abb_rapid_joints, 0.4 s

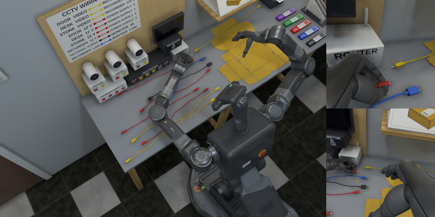R joints 128 73 -57 112 -82 95 -113, 465 -296 1056, 12 46 -88, 97 -24 0, 96, tips 15 -12 123, 21 106 124, 4 106 125, -13 107 122, -28 104 102. L joints 102 9 -81 70 -113 41 -103, 685 -153 817, -6 -70 -71, -100 9 0, 0, tips 16 -36 124, 16 -57 125, 6 -45 63, -10 -43 56, -22 -42 51. Torso joints 98. Base. Camera -133 548 2246, 39 -23 -89, -55 -83 -3
T_ROB_R: MoveAbsJ [128.4,72.6,-56.6,111.6,-82.5,94.8,-113.0], vmax, fine, tool0;
T_ROB_R: g_MoveTo 96.0;
T_ROB_R: Set_thumb [15.0,-12.0,123.1];
T_ROB_R: Set_index [21.1,105.7,124.2];
T_ROB_R: Set_middle [4.0,106.3,125.3];
T_ROB_R: Set_ring [-12.5,106.7,121.6];
T_ROB_R: Set_little [-28.1,104.4,102.2];
T_ROB_L: MoveAbsJ [102.1,9.1,-81.3,69.7,-112.9,41.1,-103.1], vmax, fine, tool0;
T_ROB_L: g_MoveTo 0.2;
T_ROB_L: Set_thumb [15.6,-35.9,123.6];
T_ROB_L: Set_index [16.0,-57.4,124.9];
T_ROB_L: Set_middle [6.4,-44.8,63.1];
T_ROB_L: Set_ring [-10.1,-42.7,55.9];
T_ROB_L: Set_little [-21.7,-41.7,50.7];
Set_torso [98.1];
Set_base [0.0,0.0,0.0];

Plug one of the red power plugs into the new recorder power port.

T_ROB_R: MoveAbsJ [128.5,72.6,-56.6,111.7,-82.4,94.8,-112.9], vmax, fine, tool0;
T_ROB_L: MoveAbsJ [107.1,18.4,-80.0,89.0,-119.7,50.9,-86.0], vmax, fine, tool0;
T_ROB_L: g_MoveTo 0.0;
T_ROB_L: Set_thumb [17.6,-54.9,116.1];
T_ROB_L: Set_index [19.4,-37.8,117.0];
T_ROB_L: Set_middle [6.3,-44.8,63.1];
T_ROB_L: Set_ring [-10.3,-42.8,55.7];
T_ROB_L: Set_little [-21.2,-41.3,51.4];
Set_base [0.0,-0.1,0.0];
